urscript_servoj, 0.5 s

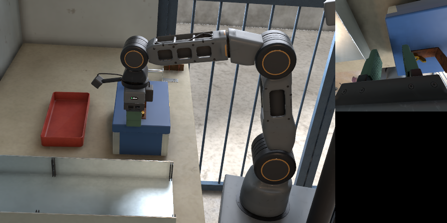R joints -6 3 98 0 79 -6, 449 41 953, 0 0 -100, 21 -98 0, 42. Torso joints 296. Base. Camera 212 1094 1648, 12 -84 -53, -98 -18 6
servoj([-0.1042, 0.0561, 1.7107, 0.0022, 1.3774, -0.1074])
rq_move(142)
set_torso([0.296])
set_base([0.000, 0.000, 0.0000])

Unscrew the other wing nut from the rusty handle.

servoj([-0.0580, -0.0955, 1.8755, 0.0046, 1.3673, -0.1519])
rq_move(143)
set_base([0.000, 0.000, 0.0001])
